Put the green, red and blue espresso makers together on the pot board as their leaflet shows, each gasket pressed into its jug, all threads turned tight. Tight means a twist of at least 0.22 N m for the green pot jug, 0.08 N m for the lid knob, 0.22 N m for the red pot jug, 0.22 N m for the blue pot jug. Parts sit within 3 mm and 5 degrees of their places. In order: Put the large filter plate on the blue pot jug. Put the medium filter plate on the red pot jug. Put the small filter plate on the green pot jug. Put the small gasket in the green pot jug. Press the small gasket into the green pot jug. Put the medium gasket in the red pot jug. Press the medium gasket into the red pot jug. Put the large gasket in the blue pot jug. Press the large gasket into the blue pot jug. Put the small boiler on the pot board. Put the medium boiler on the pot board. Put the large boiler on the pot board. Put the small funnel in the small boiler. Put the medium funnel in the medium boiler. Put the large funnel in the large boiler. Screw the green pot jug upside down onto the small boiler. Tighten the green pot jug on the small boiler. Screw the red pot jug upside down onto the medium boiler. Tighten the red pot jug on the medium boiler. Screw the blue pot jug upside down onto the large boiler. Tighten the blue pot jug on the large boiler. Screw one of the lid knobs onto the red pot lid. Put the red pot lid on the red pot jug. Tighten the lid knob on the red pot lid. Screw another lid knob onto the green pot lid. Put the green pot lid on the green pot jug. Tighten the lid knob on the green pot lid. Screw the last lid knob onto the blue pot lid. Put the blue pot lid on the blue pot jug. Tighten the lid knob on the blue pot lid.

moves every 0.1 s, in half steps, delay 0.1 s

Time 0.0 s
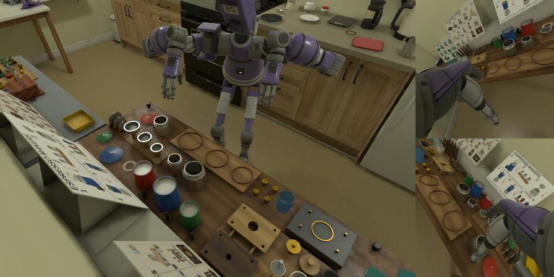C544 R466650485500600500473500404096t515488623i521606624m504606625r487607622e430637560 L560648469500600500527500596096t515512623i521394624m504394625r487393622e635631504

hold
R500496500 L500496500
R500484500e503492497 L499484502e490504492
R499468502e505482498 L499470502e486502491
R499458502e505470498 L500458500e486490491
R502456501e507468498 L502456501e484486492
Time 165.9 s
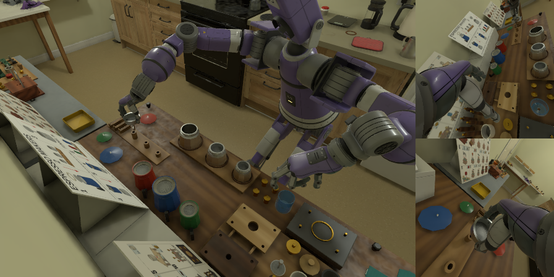C544 R419672465499600500415499553060t515510624i523585625m506586625r490541559e480604513 L557631347500600500600500494090t515506625i524401626m506401626r490460566e648606363

R605458486505500498500i500495500r500501498
R609474486
R614484485505500498500
R614486483505500498500r500501499e504480489
R614486483504500499500e504478476
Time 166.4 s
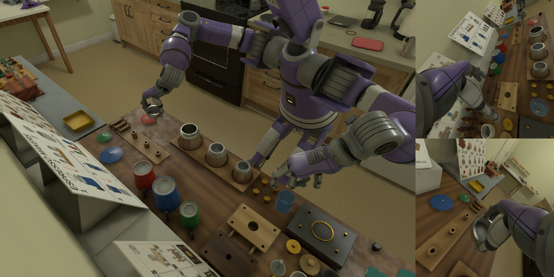C544 R444662461499600503415498553060t515510624i524585625m506585625r490542557e481595518 L557631347500600500600500494090t515506625i524401626m506401626r490460566e648606363

R616488484505502498500e503482467
R612492485505500498500e507472458
R589506487e509474452
R565514491e505488462
R531512496503502499500e502498477
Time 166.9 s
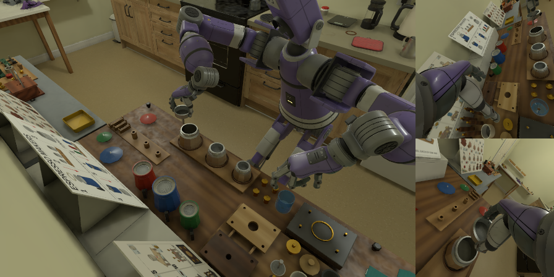C544 R477659457498600506415495553060t515510624i524585625m506585625r490543556e483588510 L557631347500600500600500494090t515506625i524401626m506401626r490460566e648606363

R511506500
R501500498501500498500
hold
R500500500
hold
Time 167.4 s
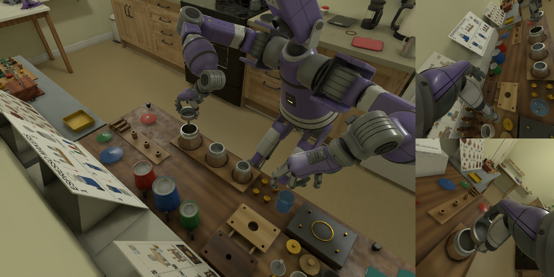C544 R481661457499600508415495553060t515510624i524585625m506585625r490543556e483588507 L557631347500600500600500494090t515506625i524401626m506401626r490460566e648606363

hold
R501530498501500498500
R499560497
R499572497501500498500
R500566500
R500548500e496524486
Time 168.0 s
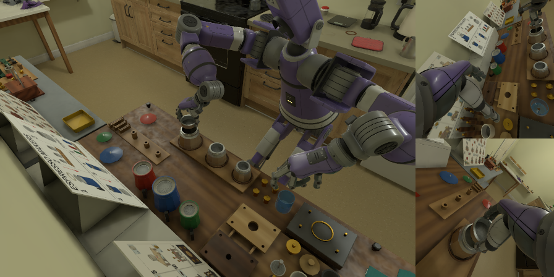C544 R481673456501600508415496553060t515510624i524585625m506585625r490543556e482594504 L557631346500600500600500494090t515506625i524401626m506401626r490460566e648606363

R500534500e498514489
R502522501e498508493
R500514500t501512499
R500506500
hold
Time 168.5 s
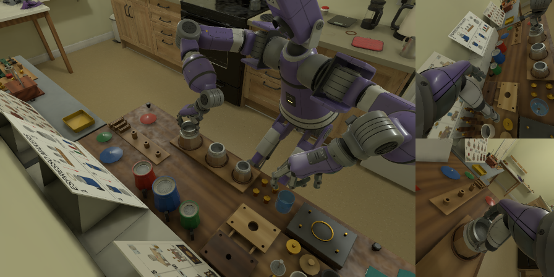C544 R481680456501600508415496553060t515510624i524585625m506585625r490543556e481599501 L557631347500600500600500494090t515506625i524401626m506401626r490460566e648606363

hold
R500506500t501506500i499498500m500497500
R500508500t500500501i500500501m500500501
R500510500t500499500i500501500m500501500
R499510502t500499500i500501500m500501500
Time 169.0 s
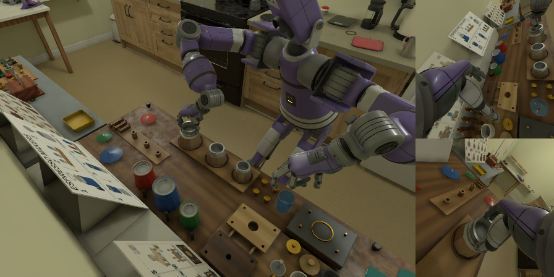C544 R481680456500600508415496553063t515508624i524586626m506586625r490543556e481599501 L557631347500600500600500494090t515506625i524401626m506401626r490460566e648606363

Rt500499500i500502500m500502500
Rt500499500i500503500m500503500
R499500502t500493500i500508500m500509500r500499504
R500486500t500493500i500507499m501509500r500498506
R500470500i500504500m501506500r500497507
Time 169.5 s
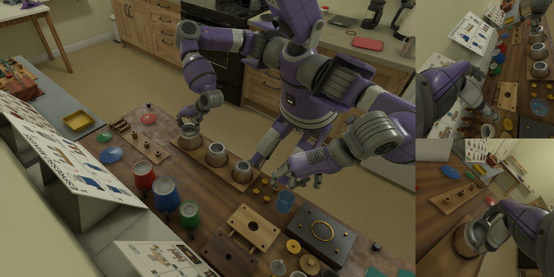C544 R481680456501600508415496553075t515503624i524593626m506592625r490542558e481599501 L557631346500600500600500494090t515506625i524401626m506401626r490460566e648606363

R500458500t500499500i500499500m500499500r500499505
R500456500r500500504
R500458500r500500503
R500470500
R500482500
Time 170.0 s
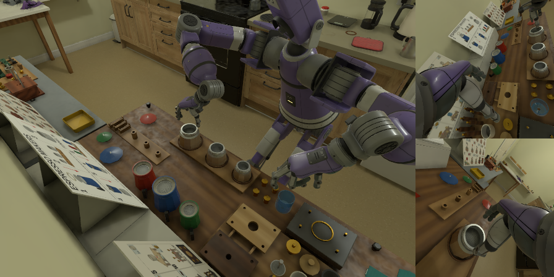C544 R481669456501600508415496553078t515500624i524593625m506594625r490540566e482594504 L557631347500600500600500494090t515506625i524401626m506401626r490460566e648606363

R500492500
hold
R500500500
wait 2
R479468524499472497500e504478561 L457524508500498500500t500496500i499505500m500504500
R459436549495442496500e515462631 L414550516500494500500
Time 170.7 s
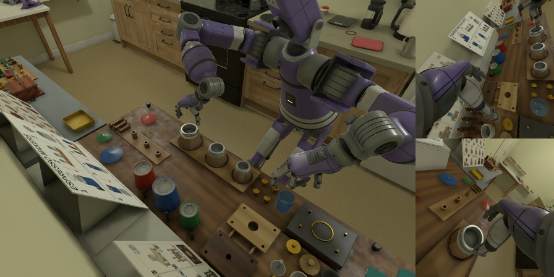C544 R481668456501600508415496553078t515500624i524593625m506593625r490540566e482593505 L557631347500600500600500494090t515506625i524401626m506401626r490460566e648606363

R451426559493430495500e526482666 L396558524500492500500t500496500i500504500m500504500
R452426557495430496500e533528671 L394558524499492502500t500490501i500503501m500505500r500500499
R453426553497432497500e541560655 L397558521499492502500t500499500i501500500m500501500r500501500
R453428553496432499500e552562633 L400560519499490502500t500492501i500504500m500504500r500500499
R450428557496432499500e558554612 L398558519499490502500t500504499i500499499m500499500r500500501
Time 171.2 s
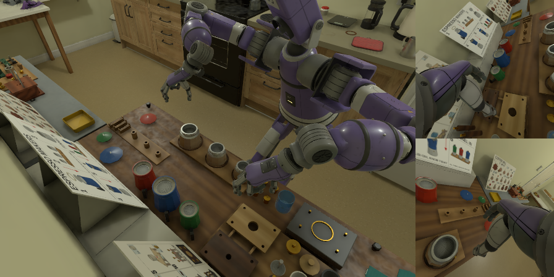C544 R468648470501600504400501495078t515500624i524593625m506593625r490540566e489595546 L531646352501600501600499500075t515497625i524407626m506407626r490460566e629603357

R453430555496434499500e550546579 L399560521499492502500
R460440547496444501500e537536551 L396562523499492502500
R473460533497460501500 L397558521497492501500
R486478516500478500500 L398558519497492501500
L400558519499492502500e396520524
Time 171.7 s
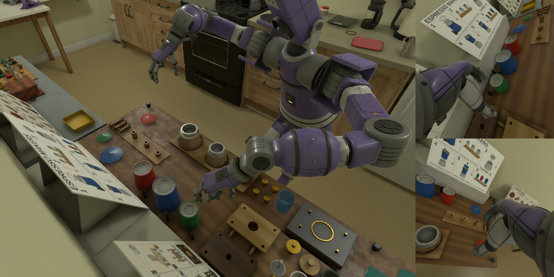C544 R458633482500600500416500447078t515500624i524593625m506593625r490540566e501606565 L506661357501600501600499508079t515501624i524406625m506406626r490460567e602604357

R500500500500500500500 L418546515499494502500
L443532511499494502500
L470518506
L489504502
hold
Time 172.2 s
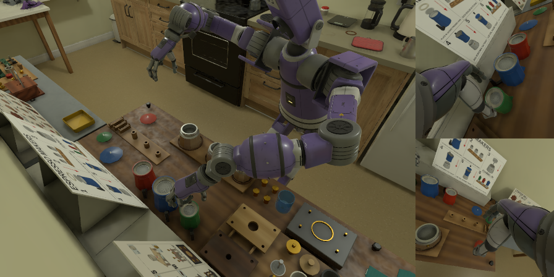C544 R457631484500600500419500441078t515500624i524593625m506593625r490540566e501606565 L485673361501600501599499514080t515501624i524406625m506406626r490460567e582609362

hold
L500500500
hold
hold
L501528498
L503554499498500499500
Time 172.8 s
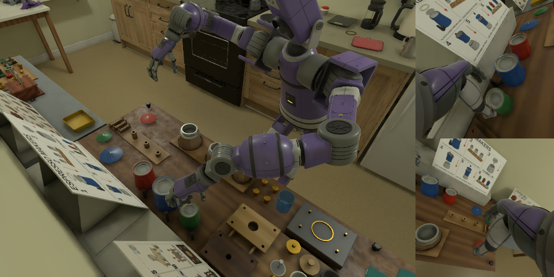C544 R457631484500600500419500441078t515500624i524593625m506593625r490540566e501606565 L485674361500600500599500514080t515501624i524406625m506406626r490460567e582609362

L503560499
L500548500
R500500500 L500532500e497514503
L500520500e497504503
L500510500
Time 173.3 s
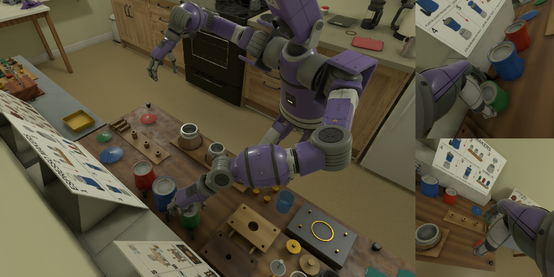C544 R457631484500600500419500441078t515500624i524593625m506593625r490540566e501605565 L485686361500600500599500514080t515501624i524406625m506406626r490460567e580616363

hold
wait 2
Lt500494500i500506500m500505500
hold
Li500506500m500505500
Lt500495500i500506500m500505500
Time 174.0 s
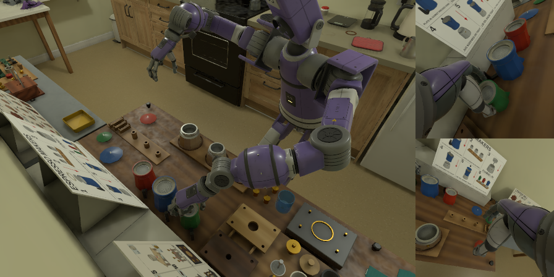C544 R457631484500600500419501441078t515500624i524593625m506593625r490540566e501605565 L485687361500600500599500514072t515497624i524410625m506410626r490460567e580616363

Lt500495500i500506500m500505500
Lt500495500i500506500m500505500
Lt500499500i500501500m500505500
Lm500501500
Lt500491500i500504500m500503499r500500499
Lt501482499i499508500m500506499r500500497
Lt501476498i499512500m500510498
Li499511499m500510498r500500497
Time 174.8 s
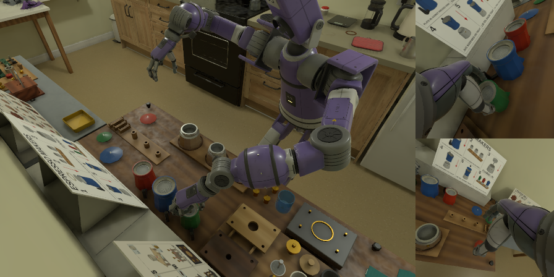C544 R457631484500600500419500441078t515500624i524593625m506593625r490540566e501605565 L485687361500600500599500514060t515492624i524416625m506416625r490460565e580616363

Lt501477497i499513499m500511498r500500497
Lr500500497
Lr500500497
Lr500500497
hold
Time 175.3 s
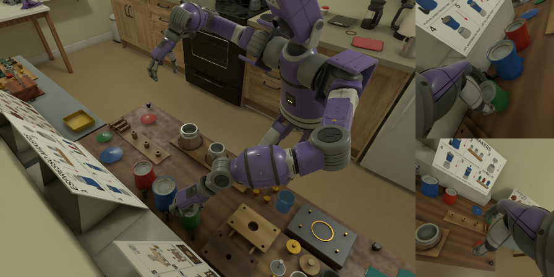C544 R457631484500600500419500441078t515500624i524593625m506593625r490540566e501605565 L485687361500600500599500514059t515491624i524417625m506417625r490460561e580616363

R505500487492506493500t500495500i500505500m500505500 L500488500t503465493i498518498m500517497r500499498
R511500464475516481500 L500468500t504455487i498524496m499522494r500499498
R516502450465520473500 L499450502503500503500t504454487i498525496
R518502445465522468500t500499500 L504442506507498505500t504453486i498526495m499523493r500499498
R518502445465522466500 L509430512516492510500t504454486e534470487
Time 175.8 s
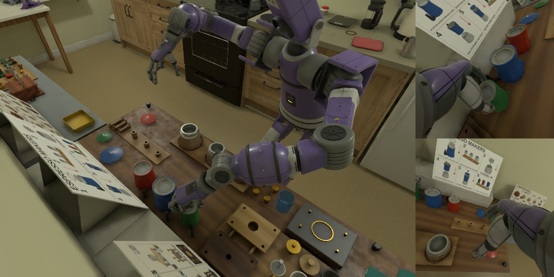C544 R459631476512598484414502449088t515495624i524598625m506598625r490540566e500605564 L485681361499600500599501514058t515490624i524417625m506417625r490459557e581613362

R518502443466522465500 L513416522529486519500e549470481
R520504443467522463500 L517416529539482522500e562484480
R520504443469520461500 L518430532541480523500e557498482
R518506445469518461500 L518450532541482521500e556504486
R518506443470518460500 L518458534544482520500
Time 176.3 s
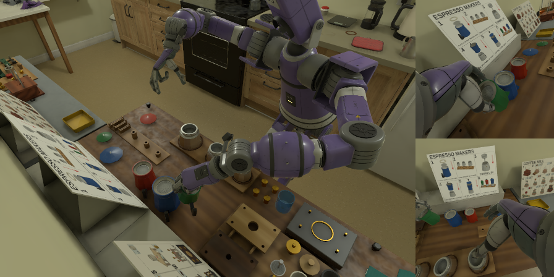C544 R465631461534582454409518463088t515495624i524598625m506598625r490540566e497605561 L487662367484596522596510526057t515489625i524417625m505417625r490458556e594608358

R518506443470516458500 L518464534546484519500
R519508441471514456500 L518466532546484519500
R521506442473512456500 L516466531546486519500
R521508442474510455500 L516468533547486517500
R521508442474508453500 L515468535548488515500
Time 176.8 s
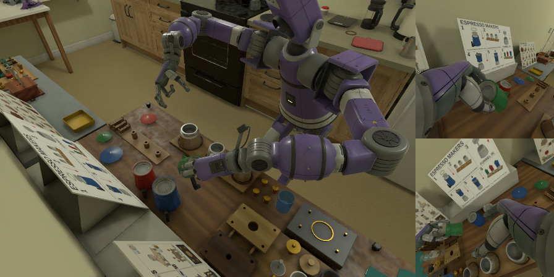C544 R471631442553543427418547468088t515495624i524598625m506598625r490540566e493606556 L492649378459571557587511548057t515490625i524417625m505417625r490458556e607612355

R521508442474506453500 L515468535548490515500e526508499
R517506447478506460500 L517470536548492513500
R515506459484504469500e483512475 L516468538548492513500
R509502476488502479500e491506484 L516468538548494513500e521520501
R503502491494500492500 L514470539549496511500e516548502
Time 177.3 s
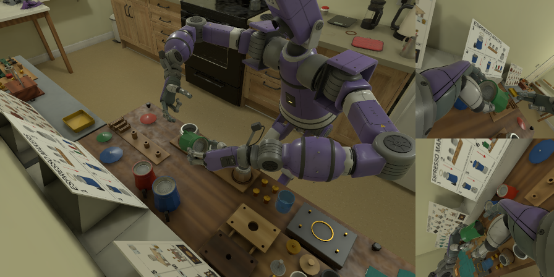C544 R476632428559507419438568460088t515495624i524598625m506598625r490540566e488610547 L495640388446538575581499559057t515490625i524417625m505417625r490458556e615614355

L513476534543498509500e517564506
L510478527535498508500e512558508
L507488517523498506500
L503494510509500503500
L499498502
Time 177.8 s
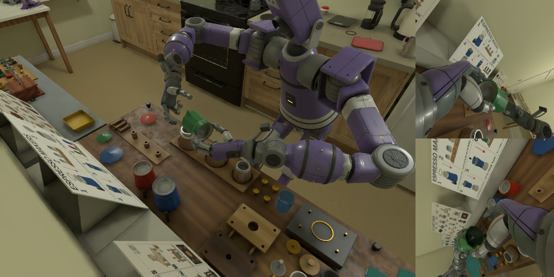C544 R477632426559500419442570458088t515495624i524598625m506598625r490540566e487610546 L498632397441501581580483558057t515490625i524417625m505417625r490458556e619628357

hold
hold
hold
R518504479498500493500
R534508457496500486500
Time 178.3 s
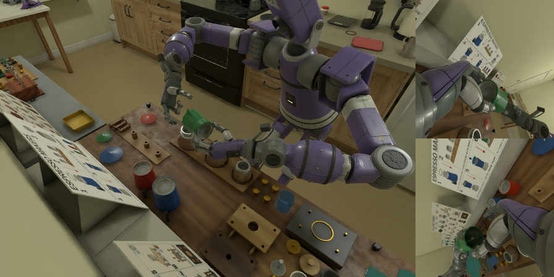C544 R477632426559500419442570458088t515495624i524598625m506598625r490540566e487610546 L498631397441500581580483558057t515490625i524417625m505417625r490458556e619628357

R540508448496500486500 Lt503454486m501523494r500499500
R535502451
R529498459499500497500
R527498465
R519498477
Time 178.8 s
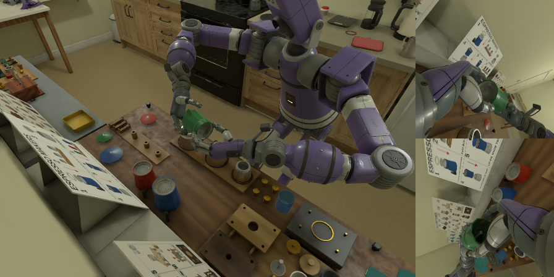C544 R487632412559493419449574456088t515495624i524598625m506598625r490540566e483609537 L498631397441500581580483558057t513490624i524417625m507417625r490457556e619628357

R511498487
R505500493
Lt506453486i497525495
hold
hold
Rt500506500i500495500m500494500
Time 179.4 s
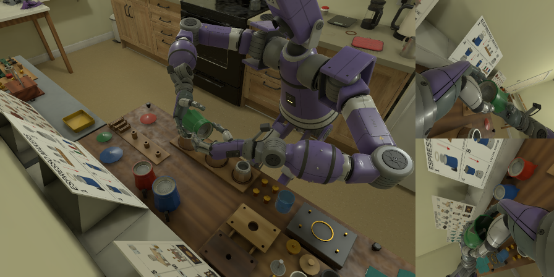C544 R489632410559493419449574456088t515495624i524598625m506598625r490540566e482607533 L498631397441500581580483558057t513490624i524417625m507417625r490457556e619628357

Lt507453485
Rt500506500i500495500m500494500
Rt500505500i500495500m500495500
Rt500506500i500495500m500495500
Rt500506500i500495500m500495500
